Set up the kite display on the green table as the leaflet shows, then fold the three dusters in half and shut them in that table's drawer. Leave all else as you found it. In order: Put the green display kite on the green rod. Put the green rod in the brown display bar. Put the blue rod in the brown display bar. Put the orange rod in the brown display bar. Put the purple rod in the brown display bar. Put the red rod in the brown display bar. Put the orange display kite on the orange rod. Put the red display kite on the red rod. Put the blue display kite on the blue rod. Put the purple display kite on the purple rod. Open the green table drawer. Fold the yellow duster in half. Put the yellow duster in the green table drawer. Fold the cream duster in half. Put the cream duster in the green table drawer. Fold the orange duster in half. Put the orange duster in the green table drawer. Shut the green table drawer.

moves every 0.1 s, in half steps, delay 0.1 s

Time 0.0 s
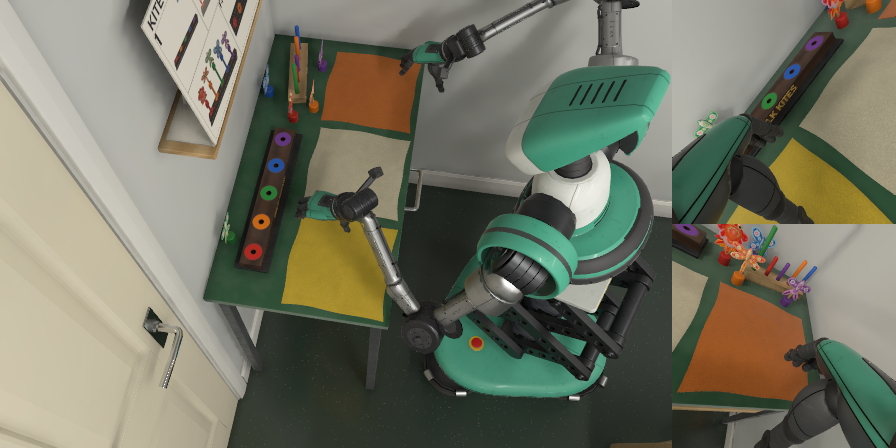C563 R548857540500600500415500552096t515488623i521606624m504606625r487607622l472604602e646774543 L485866441500600500585500447096t515512623i521394624m504394625r487393622l472396602e543868372

hold
E508490
E529465
E555433
E576408
E581402
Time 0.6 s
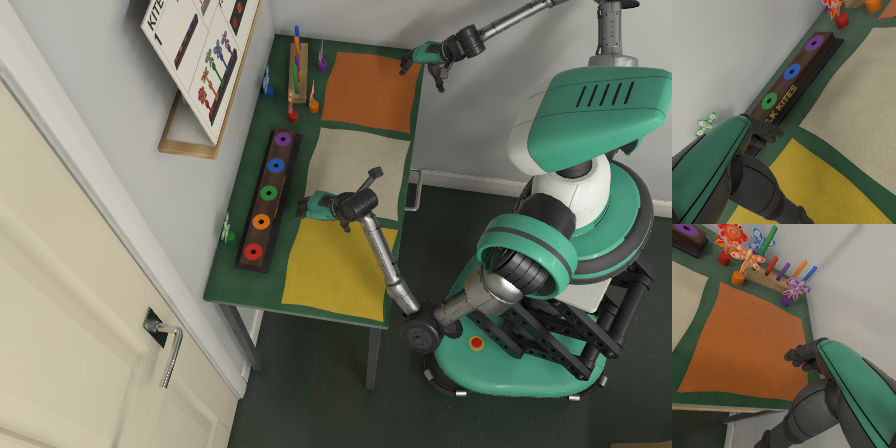C563 R548857540500600500415500552096t515488623i521606624m504606625r487607622l472604602e646774543 L485866441500600500585500447096t515512623i521394624m504394625r487393622l472396602e543868372

E567419
E542450
hold
hold
hold
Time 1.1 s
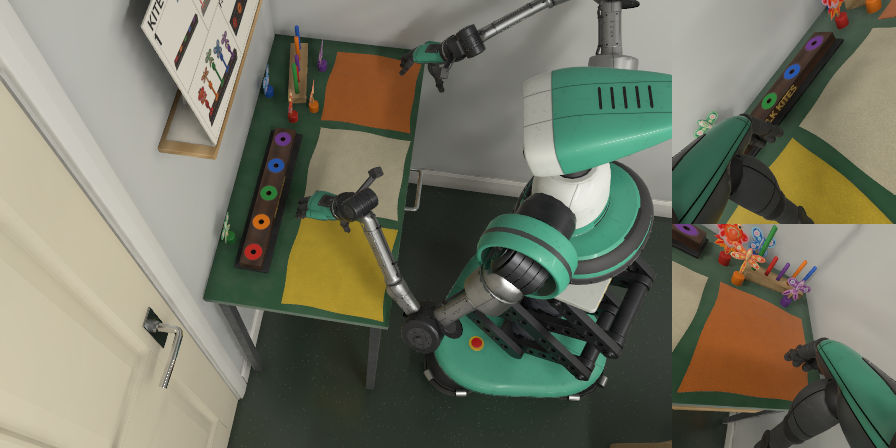C563 R548857540500600500415500552096t515488623i521606624m504606625r487607622l472604602e646774543 L485866441500600500585500447096t515512623i521394624m504394625r487393622l472396602e543868372

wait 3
E499495
E496476
E491444
E487413
E484395
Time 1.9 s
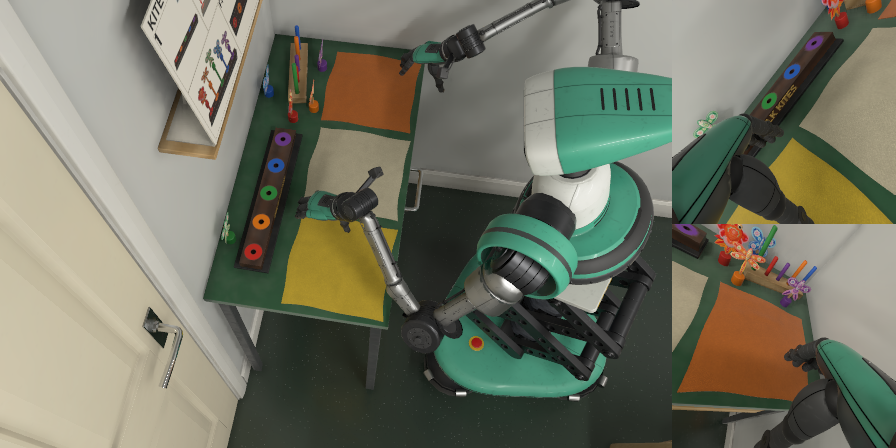C563 R548857540500600500415500552096t515488623i521606624m504606625r487607622l472604602e646774543 L485866441500600500585500447096t515512623i521394624m504394625r487393622l472396602e543868372

E484397
E488420
hold
hold
hold
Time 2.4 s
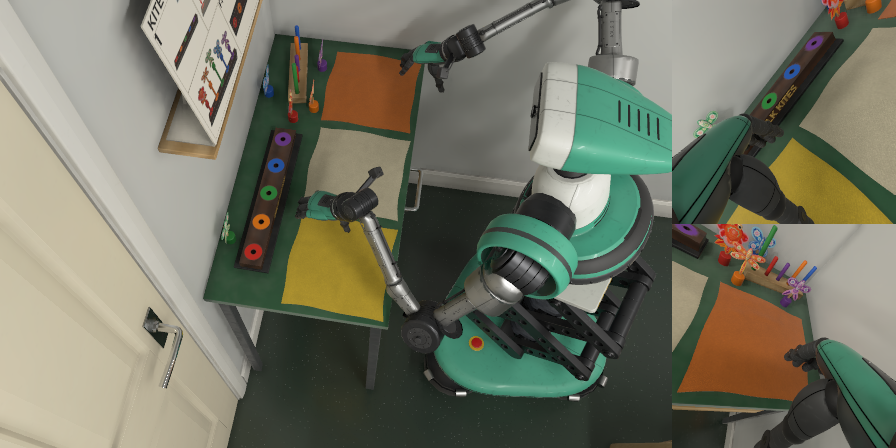C563 R548857540500600500415500552096t515488623i521606624m504606625r487607622l472604602e646774543 L485866441500600500585500447096t515512623i521394624m504394625r487393622l472396602e543868372

hold
hold
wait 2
R504484497 L500482500
R507468495 L500462500
R511448494 L502440500
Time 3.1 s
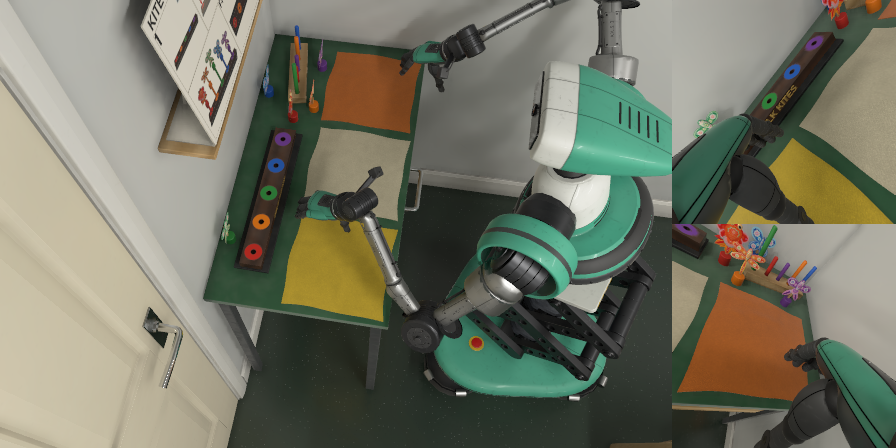C563 R548857540500600500415500552096t515488623i521606624m504606625r487607622l472604602e647774543 L485866441500600500585500447096t515512623i521394624m504394625r487393622l472396602e543867372

R515436491 L502426500
R516430491 L500418500
R516430491 L500416500e451454518
R516430491 L500416500e447440500
R514432489 L500420498e449432488
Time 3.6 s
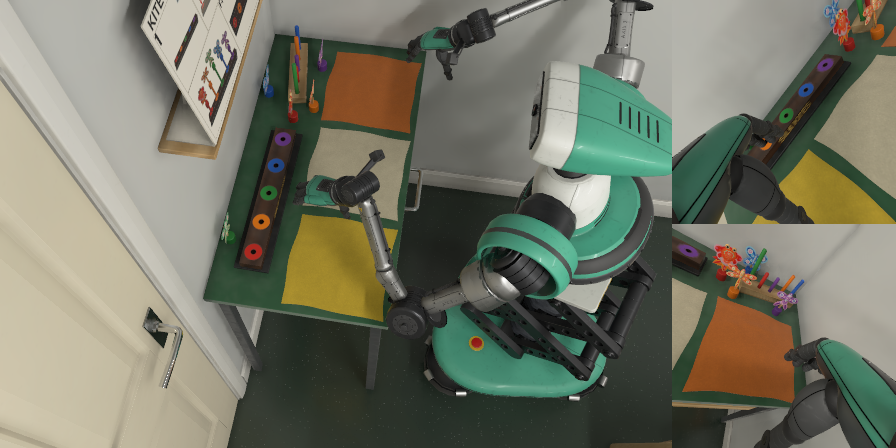C563 R552840538500600500415500552096t515488623i521606624m504606625r487607622l472604602e655771540 L485846441500600500585500447096t515512623i521394624m504394625r487393622l472396602e533859378

R513442491 L500434498e458440486
R509458494 L500452498e471454487
R505478497 L500474500e486474493
hold
R500500500
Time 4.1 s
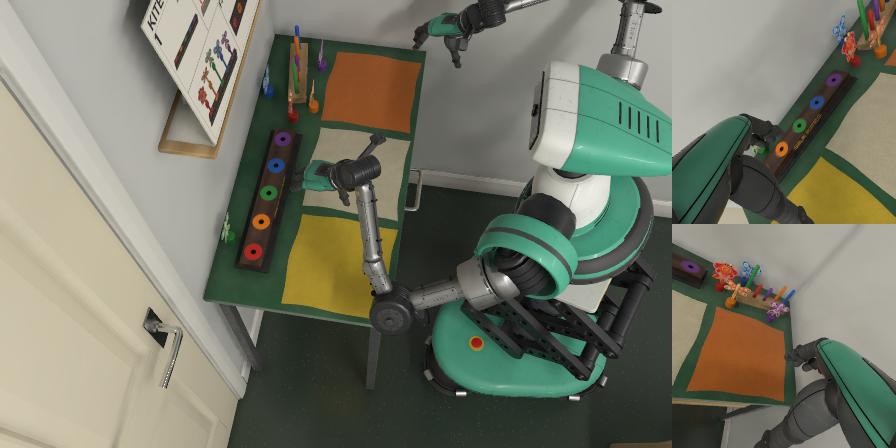C563 R555827536500600500415500552096t515488623i521606624m504606625r487607622l472604602e660770539 L485831441500600500585500447096t515512623i521394624m504394625r487393622l472396602e523846375

hold
B500500501
B504501508
B510503521
B516505536
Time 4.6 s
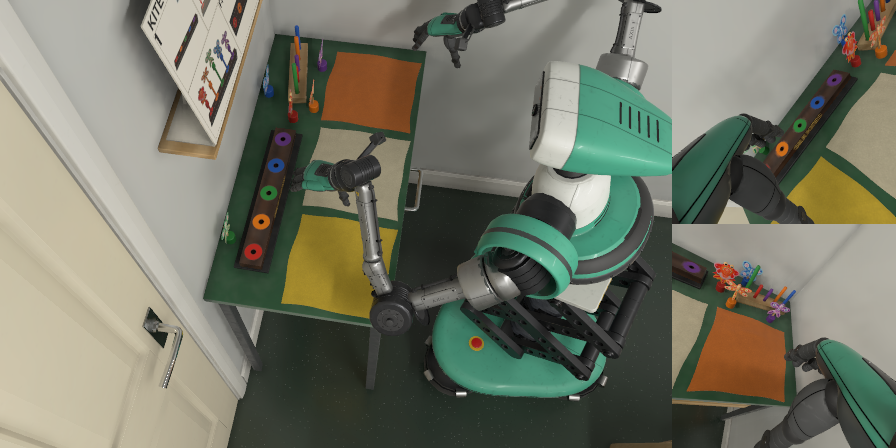C563 R554827536500600500414500552096t515488623i521606624m504606625r487607622l472604602e658769539 L485831440500600500585500448096t515512623i521394624m504394625r487393622l472396602e523846374

B522507549
B527509560
B530511568
B532512572
B532512573
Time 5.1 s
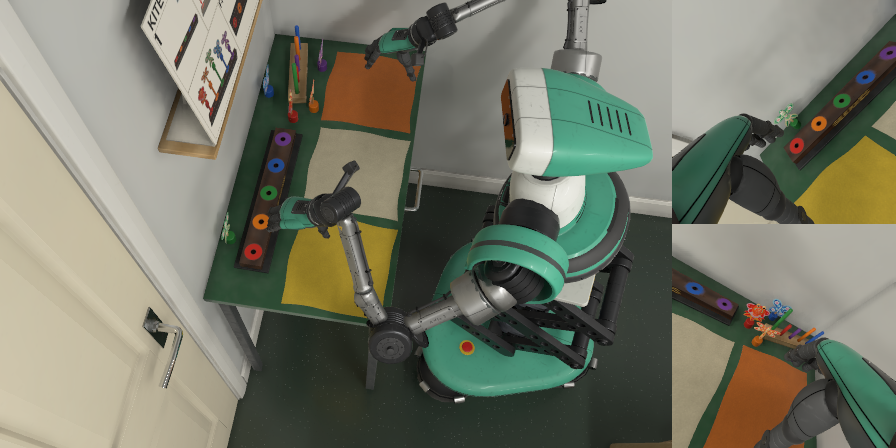C563 R521827521500600500406500535096t515488623i521606624m504606625r487607622l472604602e623769544 L471831414500600500594500465096t515512623i521394624m504394625r487393622l472396602e521846357

B531512571
B529510566
B525508556
B519507544
B513505530
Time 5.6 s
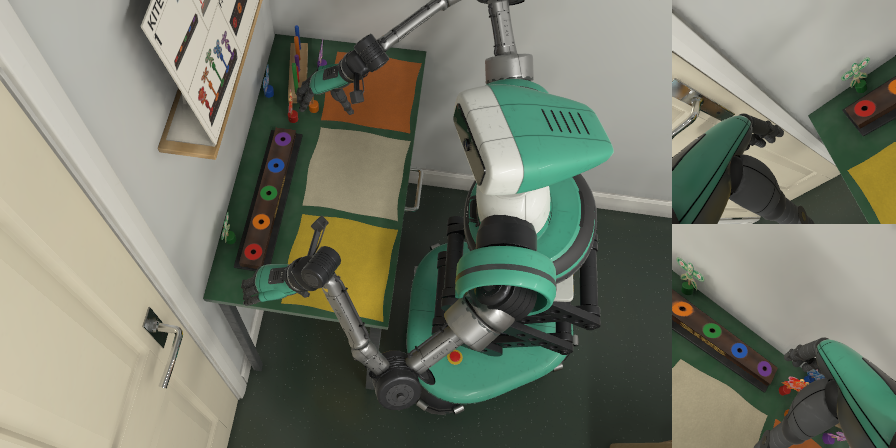C563 R483828493500600500401500511096t515488623i521606624m504606625r487607622l472604602e577769540 L461831377500600500599500489096t515512623i521394624m504394625r487393622l472396602e524846334

B507502515
hold
hold
hold
hold
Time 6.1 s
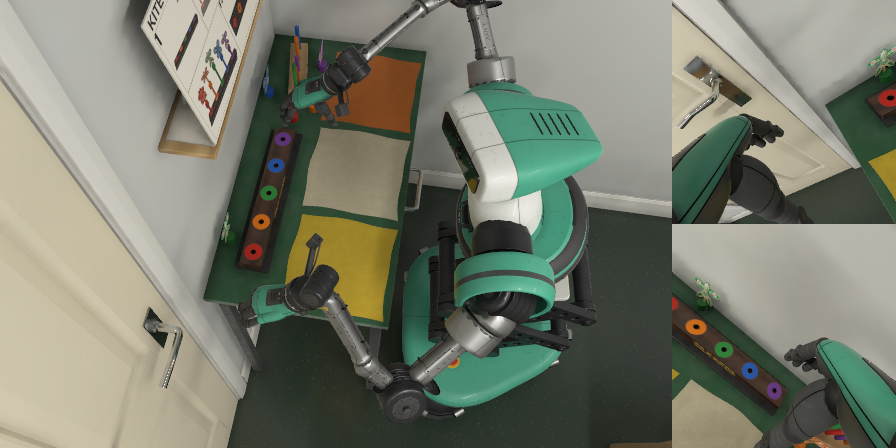C563 R476827485500600500400500505096t515488623i521606624m504606625r487607622l472604602e567769538 L460831368500600500600500494096t515512623i521394624m504394625r487393622l472396602e525846329

hold
hold
hold
E495506
E474526
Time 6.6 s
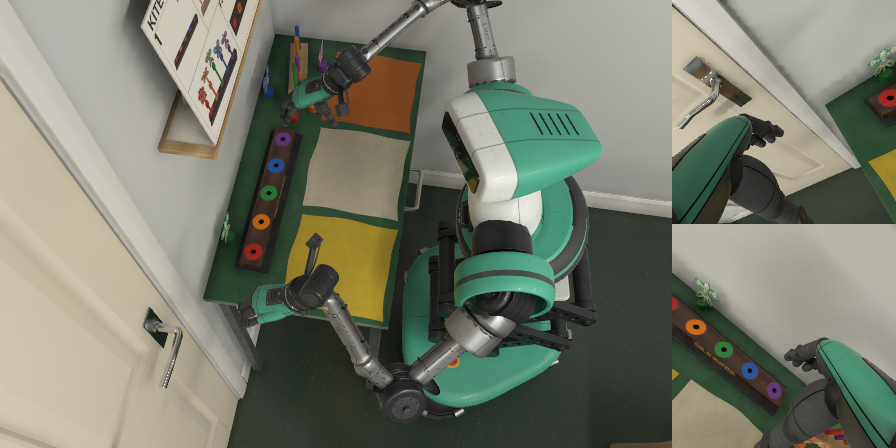C563 R476827485500600500400500505096t515488623i521606624m504606625r487607622l472604602e567769538 L460831368500600500600500494096t515512623i521394624m504394625r487393622l472396602e525846329

E442557
E408590
E383614
E374623
E382615
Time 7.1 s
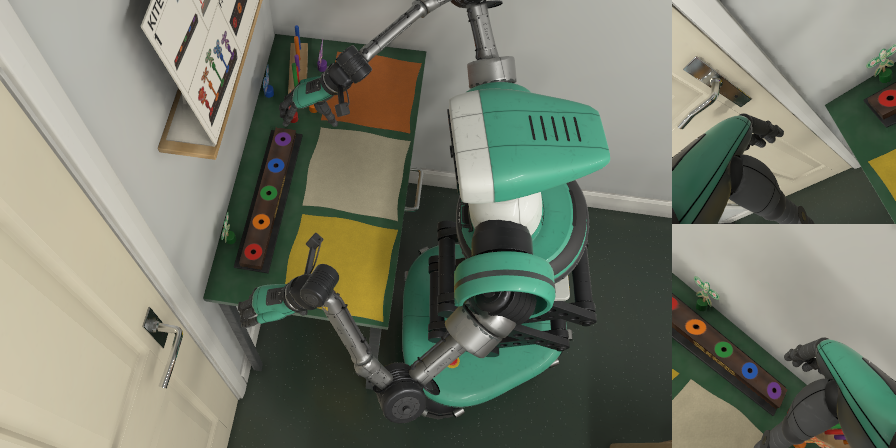C563 R476827485500600500400500505096t515488623i521606624m504606625r487607622l472604602e567769538 L460831368500600500600500494096t515512623i521394624m504394625r487393622l472396602e525846329

E408590
E444555
hold
hold
hold
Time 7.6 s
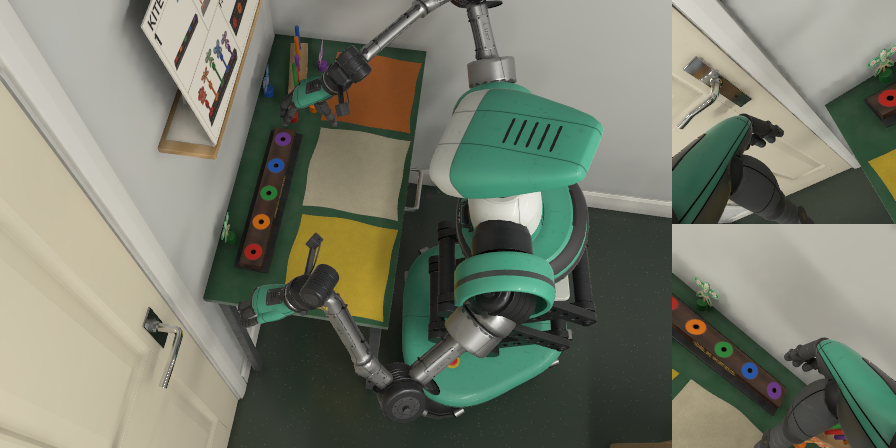C563 R476827485500600500400500505096t515488623i521606624m504606625r487607622l472604602e567769538 L460831368500600500600500494096t515512623i521394624m504394625r487393622l472396602e525846329

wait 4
Rr500498500
Ri501500500m501500500r500475500l501490505
Ri502500500m502500500r501445484l504460505
Ri502500500r502441459l507438483
Rr502462446l506448457
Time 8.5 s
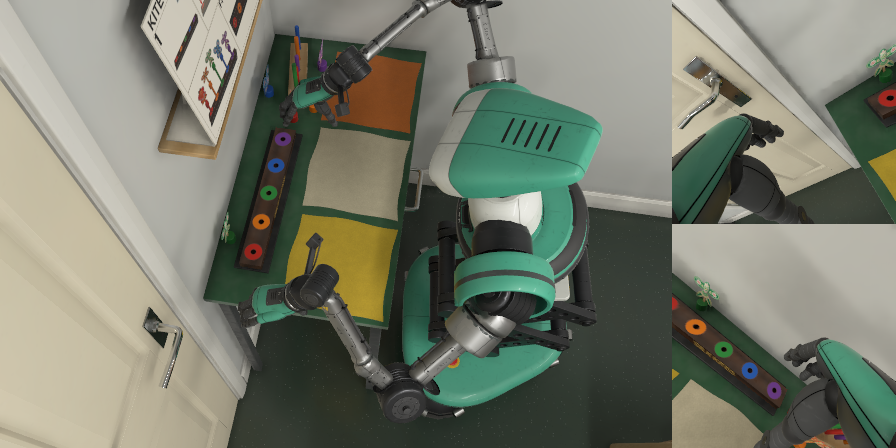C563 R476827485500600500400500505096t515488623i522605624m505606625r488578620l473590608e567769538 L460831368500600500600500494096t515512623i521394624m504394625r487393622l472396602e525846329

Rr502487462l503476456
Rr501499484l500498473
Rl500500493
Rr500500499l501500498
Rr500500499l501500498 Li499500500m500508500r500502501
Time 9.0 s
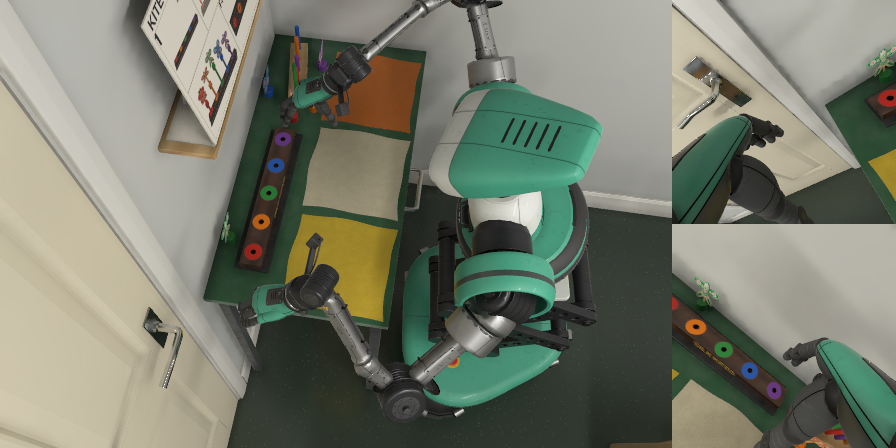C563 R476827485500600500400500505096t515488623i523606624m506606625r490540567l478538562e567769538 L460831368500600500600500494096t515512623i521394624m504394625r487393622l472396602e525846329

Rl500500498 Li497500500m500530494r500525500l501510505
Rl500500499 Li495500500m501553474r501555484l504540505
Li495500500m502551453r502559458l507562483
Rl500501500 Lm502530457r502538446l506552457
Lm501509475r502513462l503524456
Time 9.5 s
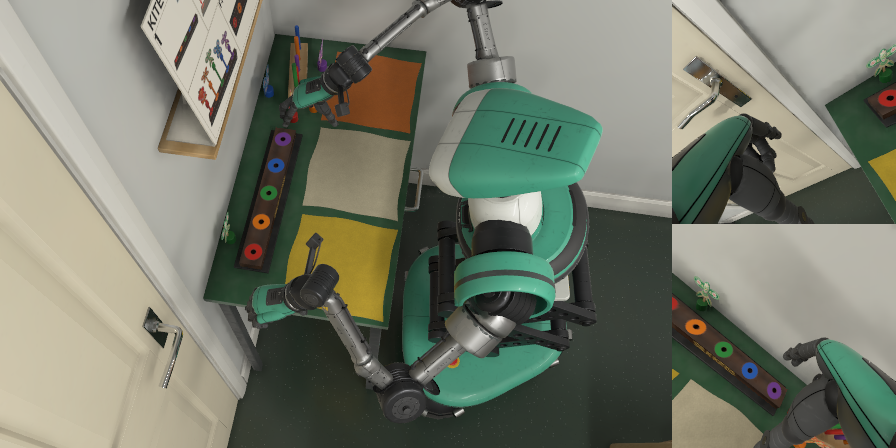C563 R476827485500600500400500505096t515488623i523606624m506606625r490540566l479538560e567769538 L460831368500600500600500494073t515512623i516395624m505453589r489455593l477450598e525846329

Ll500502473
Lr500500496l500500493
Ll501500498
Ll501500498
Ll501500498
Ll500500499
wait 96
B502501498
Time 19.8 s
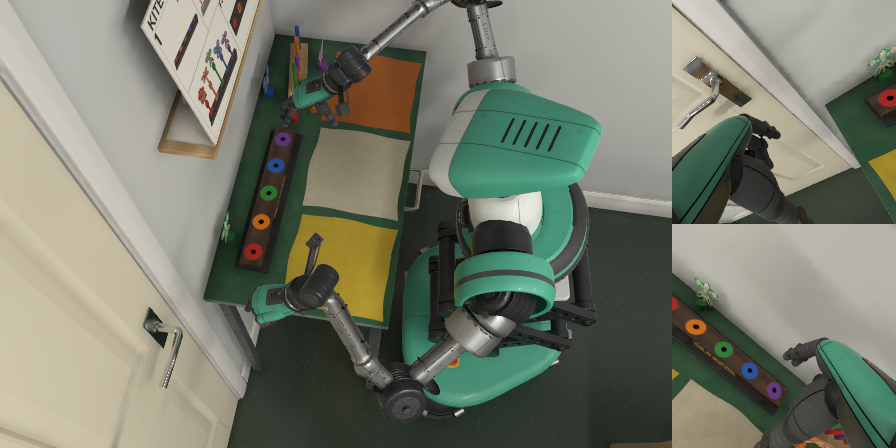C563 R476827485500600500400500505096t515488623i523606624m506606625r490540566l479539560e567769538 L460831368500600500600500494072t515512623i515395624m506456575r490460566l479462560e525846329

B509503489
B516506478
B519507474
B515506479
B508503490
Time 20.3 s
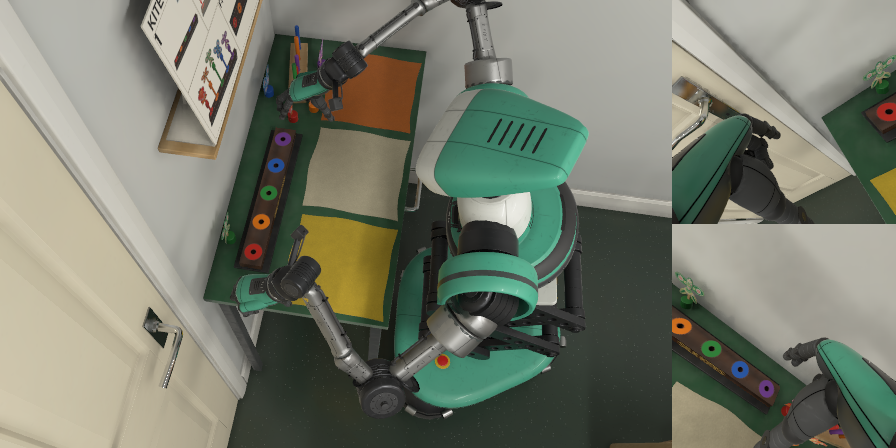C563 R473828491500600500401500511096t515488623i523606624m506606625r490540566l479539560e568769538 L450832375500600500599500488072t515512623i515395624m506456575r490460566l479462560e515846331

hold
hold
hold
hold
hold
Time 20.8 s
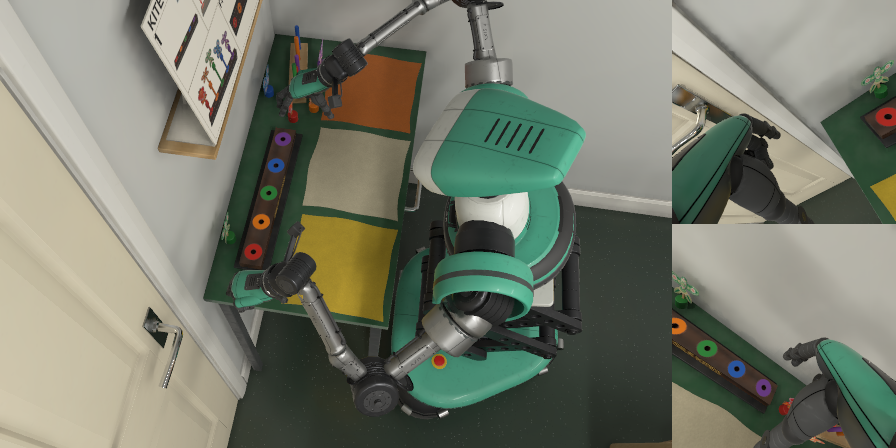C563 R473827492500600500401500512096t515488623i523606624m506606625r490540566l479539560e568769538 L449831376500600500599500487072t515512623i515395624m506456575r490460566l479462560e511846332

hold
hold
hold
hold
hold
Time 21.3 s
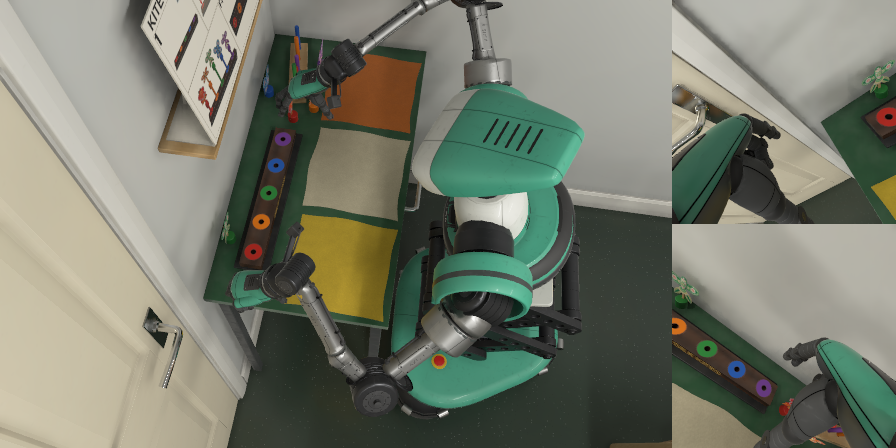C563 R473827492500600500401500512096t515488623i523606624m506606625r490540566l479539560e568769538 L449831376500600500599500487072t515512623i515395624m506456575r490460566l479462560e511846332

hold
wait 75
R501498502
R499496510501502502500
R500490526501506502500
R498484543500508504500e521506508
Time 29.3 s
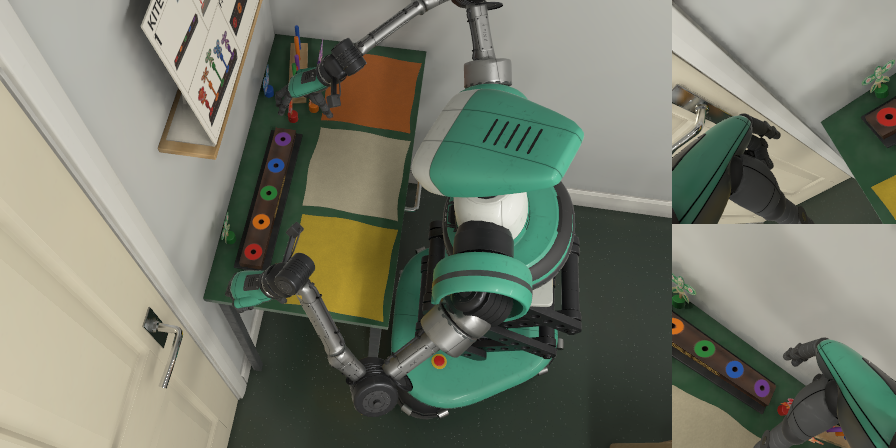C563 R473827493500600500401500513096t515488623i523606624m506606625r490540566l479539560e568770538 L449831376500600500599500487072t515512623i515395624m506456575r490460566l479462560e511846332

R499480559501510506500e530508510
R501476574501514506500e535514511
R506476586501516506500e540524515
R508478594501516506500e542530519
R511480599501518506500e542534519
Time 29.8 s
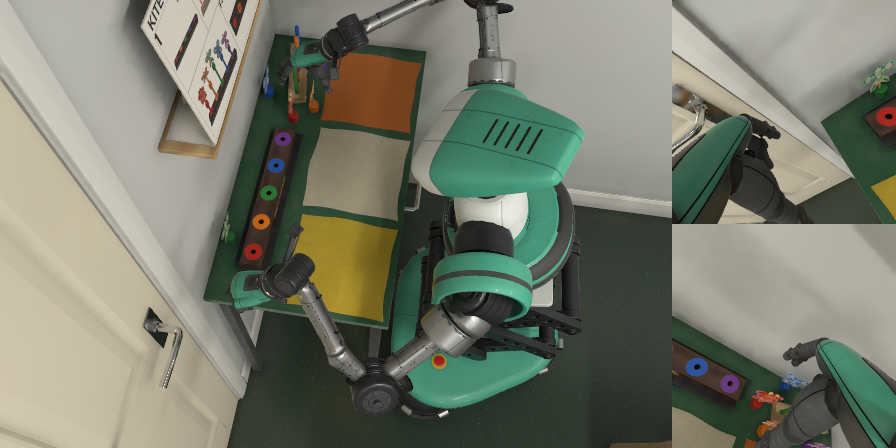C563 R473821512494600501403494525096t515488623i523606624m506606625r490540566l479539560e576774541 L449831376500600500599500487072t515512623i515395624m506456575r490460566l479462560e511846332

R517486600499518506500e541540517
R520496598498516504500e537548517
R519504592497514502500
R517514581496510500500
R513524567494506499500e510562517
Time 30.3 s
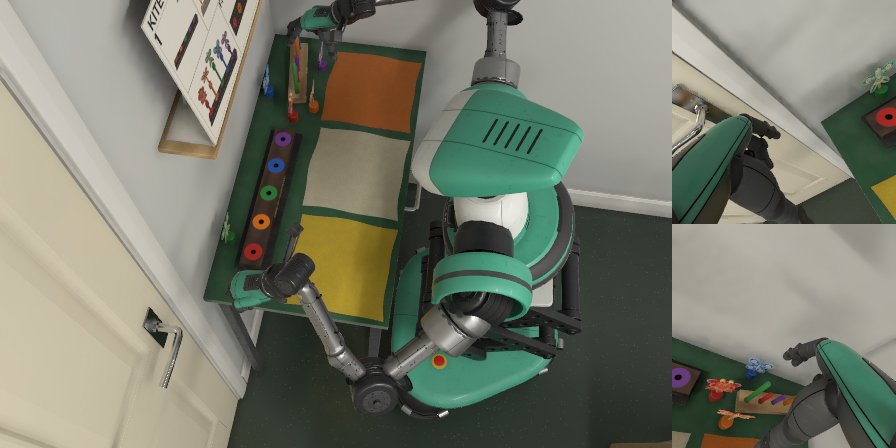C563 R477820537490599500408491538096t515488623i523606624m506606625r490540566l479539560e586786546 L449831376500600500599500487072t515512623i515395624m506456575r490460566l479462560e511846332

R507530554496504498500e502562515
R498534539495500496500e490564513
R490536525497496495500e479558511
R483532510499492494500e472548508
R479530501501492494500e468542505
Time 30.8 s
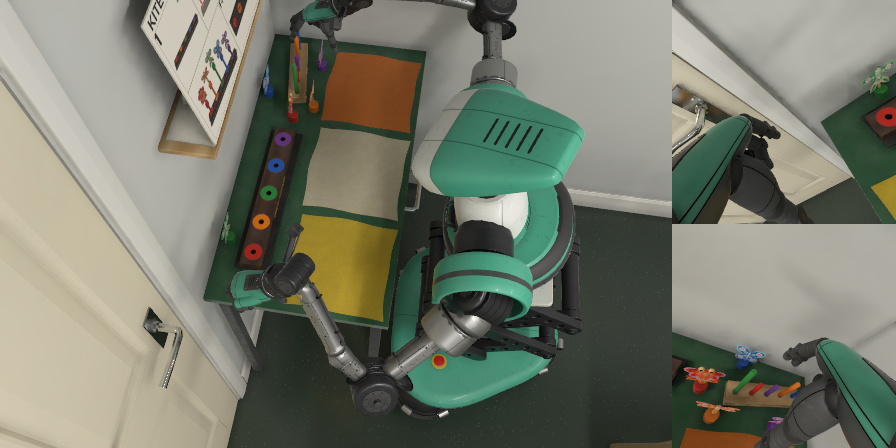C563 R477828549492600495408495539096t515488623i523606624m506606625r490540566l479539560e586802550 L449831376500600500599500487072t515512623i515395624m506456575r490460566l479462560e512846332

R475526494501490494500e463540504
R472520489502488496500e462534502
R474512485504488495500e463518501
R475510482506488494500e465508500
R477502486507490496500
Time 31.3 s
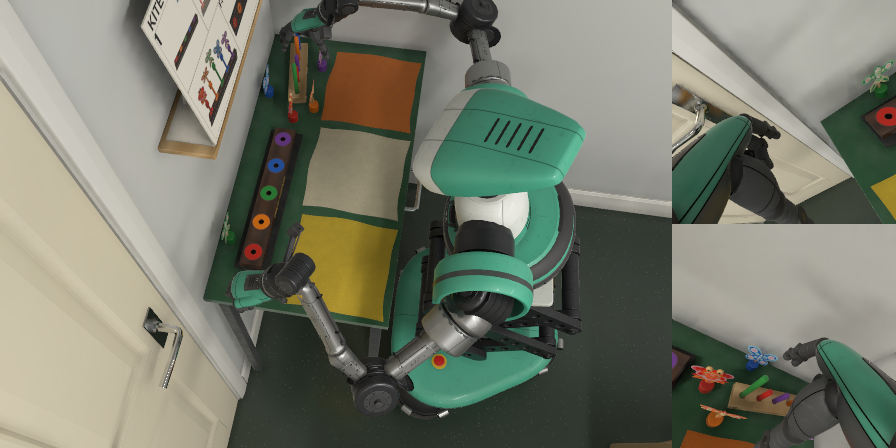C563 R470834546498600496404499529096t515488623i523606624m506606625r490540566l479539560e576811551 L449831376500600500599500487072t515512623i515395624m506456575r490460566l479462560e512846332

R483502487506492499500
R489502490504494500500
R494500494502496499500
R496500498
hold
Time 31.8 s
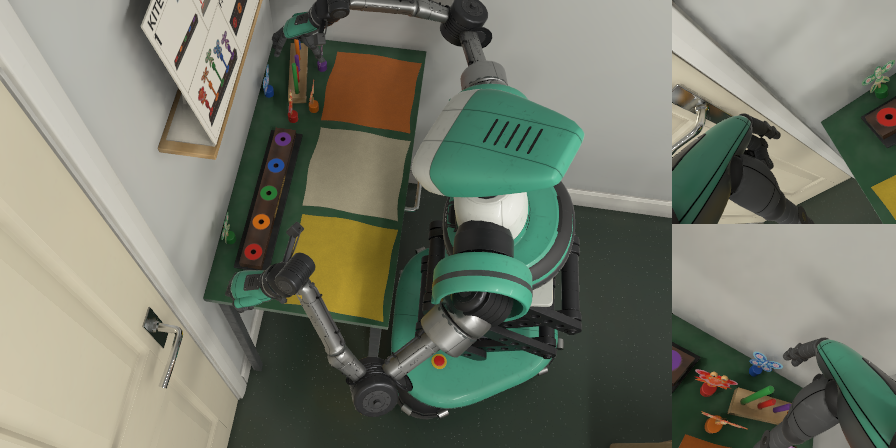C563 R467835544500600500403500523096t515488623i523606624m506606625r490540566l479539560e570812550 L449831376500600500599500487072t515512623i515395624m506456575r490460566l479462560e511846332

hold
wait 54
L500500507502498499500
L497504518505494497500e493496507
L493510535509490495500e488494512
L493514549511484491500e485492518
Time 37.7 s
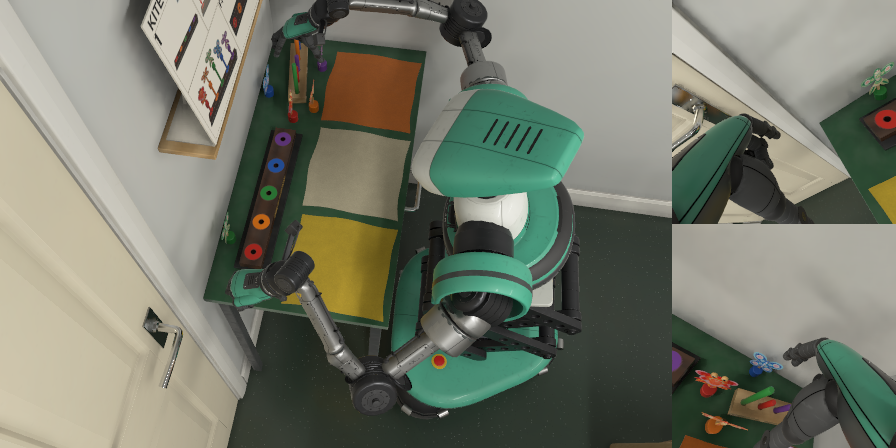C563 R467835544500600500403500523096t515488623i523606624m506606625r490540566l479539560e570812550 L449832378501600502599499489072t515512623i515395624m506456575r490460566l479462560e511846333

L492516564514480489500e480488524
L491520576515474486500e476484529
L492526587515470486500e472482534
L494528593515464486500e472478538
L495532595513458487500e471476541
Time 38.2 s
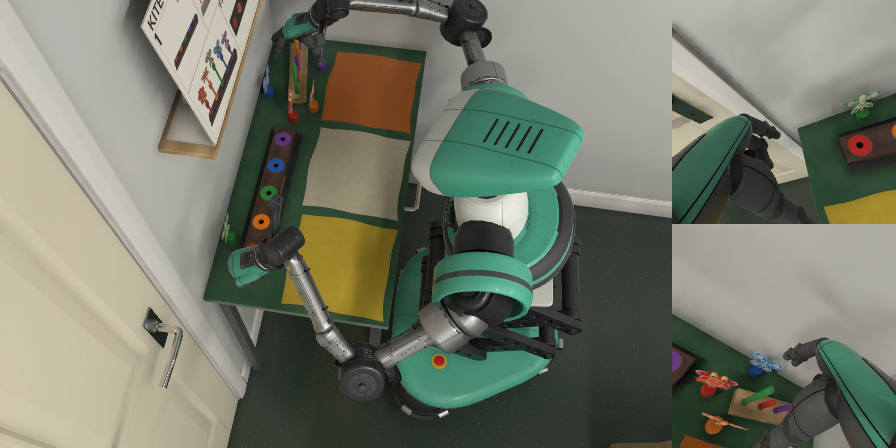C563 R467835544500600500403500523096t515488623i523606624m506606625r490540566l479539560e570812550 L447837396510598515599488509072t515512623i515395624m506456575r490460566l479462560e505842340

L495534595511454491500e471472544
L496538589507450496500e472470546
L496538582504448500500e473464545
L494536570503446505500e476462545
L492536556502444511500e480462543
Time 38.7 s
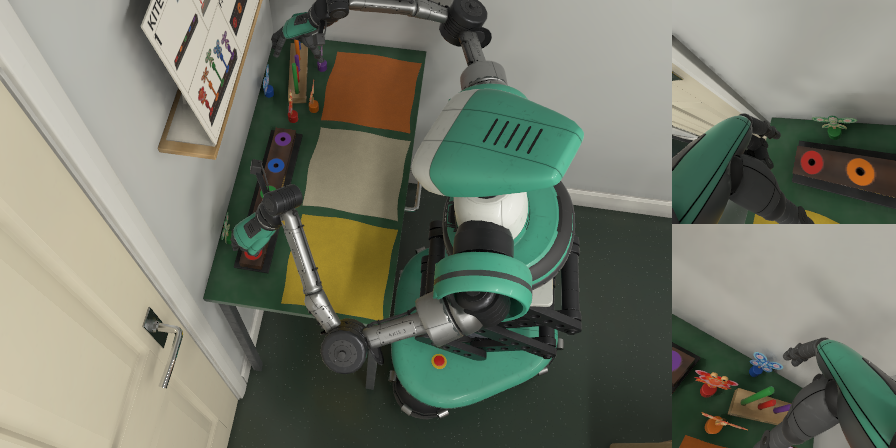C563 R467835544500600500403500523096t515488623i523606624m506606625r490540566l479539560e570812550 L445846418510596526587479544072t515512623i515395624m506456575r490460566l479462560e497834352

L488534542499446517500e483460541
L484528531499448522500e486460539
L482522520499452524500e489464535
L481516512500458526500e491468531
L480510503500464526500e492472526
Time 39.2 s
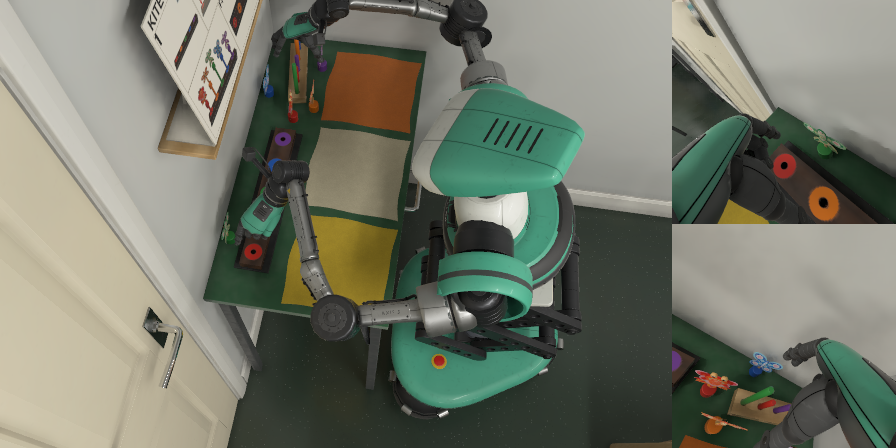C563 R467835544500600500403500523096t515488623i523606624m506606625r490540566l479539560e570812550 L441855431480595524555491583072t515512623i515395624m506456575r490460566l479462560e493824363

L483504499500470523500e496474521
L486502497500476519500e497480518
L491498496501482516500e498484513
L493500497501490509500e499492506
hold
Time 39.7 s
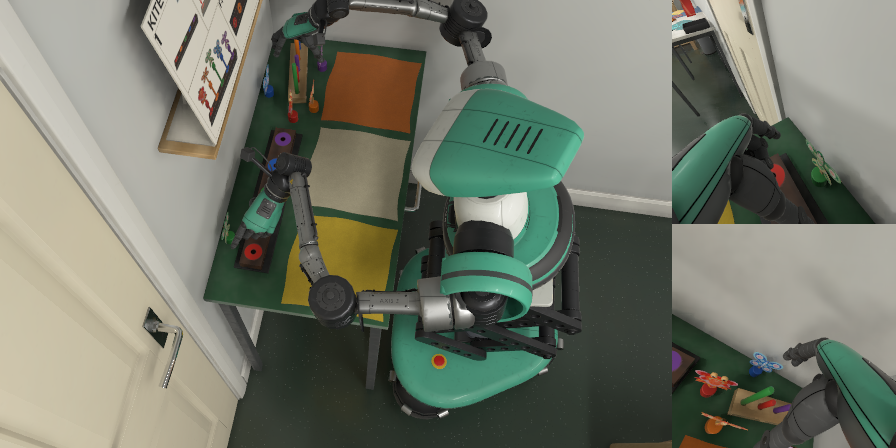C563 R467835544500600500403500523096t515488623i523606624m506606625r490540566l479539560e570812550 L435857431458589516534499594072t515512623i515395624m506456575r490460566l479462560e492818368

hold
hold
hold
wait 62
L500504500t500495502i500511502
L496508500t500490502i500516502
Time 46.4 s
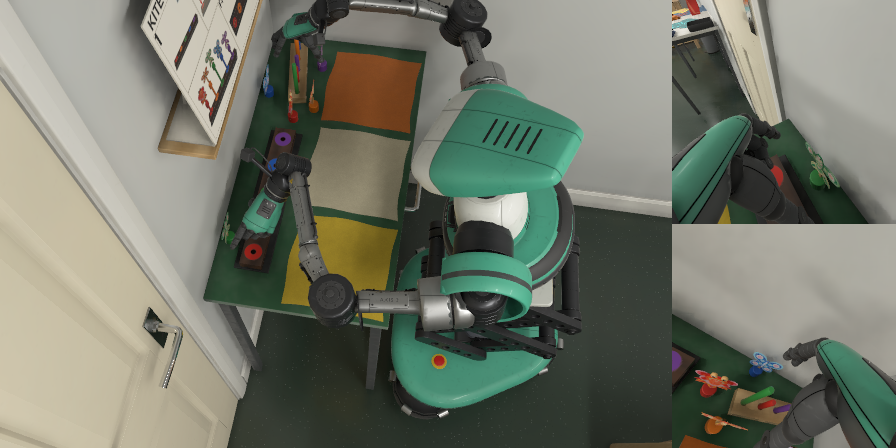C563 R467835544500600500403500523096t515488623i523606624m506606625r490540566l479539560e570812550 L435857431456588515532500595072t515512623i515395624m506456575r490460566l479462560e492817369

L492514502t500489501i500516501
L491518501t500488500i500511500
L491520501t500490500i500511500
L489520502t500489500i500505500
L489520502498500501500t500489500i500504500
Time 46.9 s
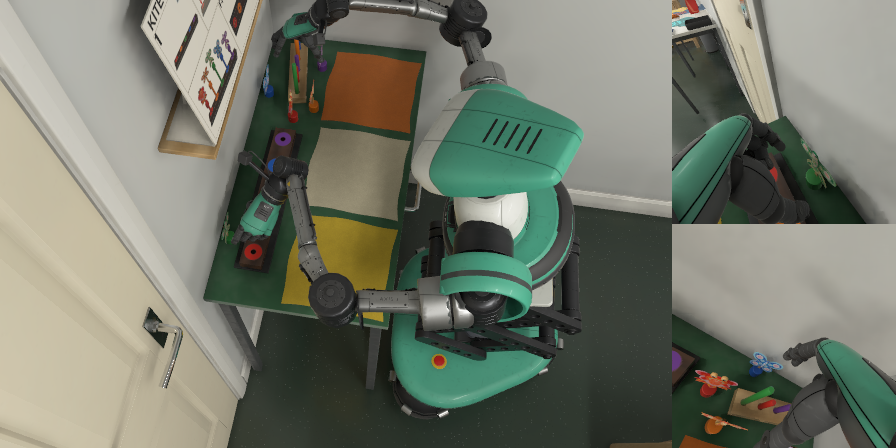C563 R467835544500600500403500523096t515488623i523606624m506606625r490540566l479539560e570812550 L432861431456588515532500595043t515495625i515418626m506456575r490460566l479462560e492819370

L490520504t500497500i500504500m500500499l500499499
L490520504t500487499i501518498m500500497r500499498l500499498
L489518502t500499500i500501500m500501500r501500500l500499500
L491516501t500491499i500505499m500501500r500500499l501500500
L496510500t500503500i500491501m500500502r500500501
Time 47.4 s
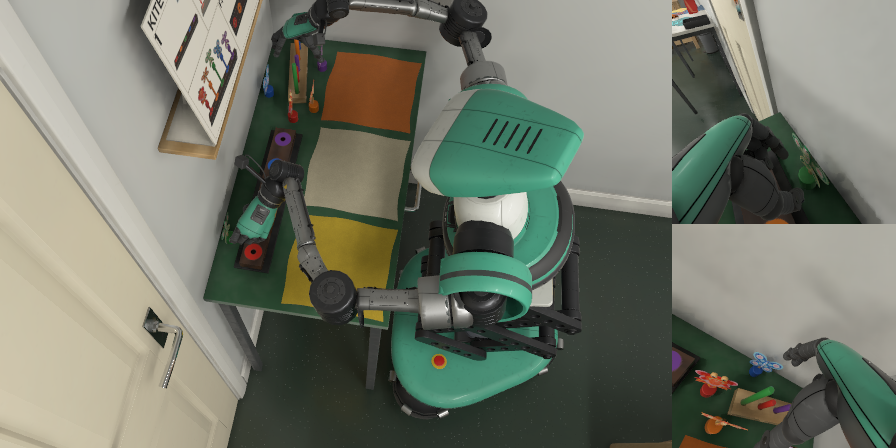C563 R467835544500600500403500523096t515488623i523606624m506606625r490540566l479539560e570812550 L430866431455588514532501595025t515483624i516429625m506457573r490459565l478461559e492821372

L498504501i500495500
L500500500
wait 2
L500500500
L498502501
L498506501
